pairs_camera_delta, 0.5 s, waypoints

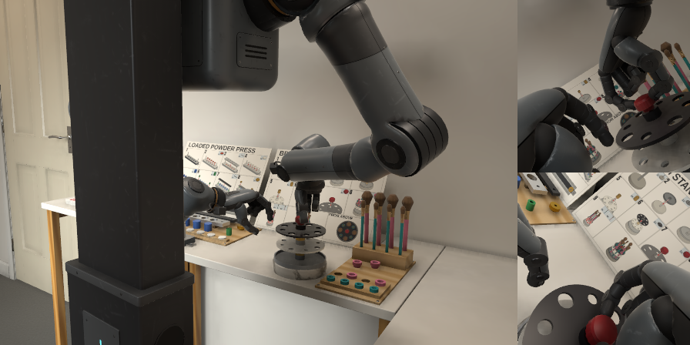R 115 128 1141, -3 99 16, 12 -15 98, 13, tips 17 26 107, 26 66 109, 6 45 63, -14 43 56. L 5 132 1147, 50 75 43, -61 66 -44, 21, tips 17 -21 123, 26 -72 124, 6 -44 75, -13 -40 67. Base. Camera 1250, 1 -99 -17

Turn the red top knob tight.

R: position x=-2 y=+1 z=-4 rotation rx=-1.4 ry=+62.7 rz=+10.0 grip=-13 thumb thumb_x=+2 thumb_y=+4 thumb_z=-1 index index_x=+0 index_y=-6 index_z=-3 middle middle_x=+0 middle_y=-1 middle_z=+1 ring ring_x=+0 ring_y=+0 ring_z=+0 | L: position x=+0 y=+0 z=+1 grip=-1 thumb thumb_x=+0 thumb_y=+1 thumb_z=+0 index index_x=+0 index_y=-1 index_z=+0 middle middle_x=+0 middle_y=+0 middle_z=-1 ring ring_x=+0 ring_y=+0 ring_z=+0 | base forward=+0 left=+0 turn_left=+0.0
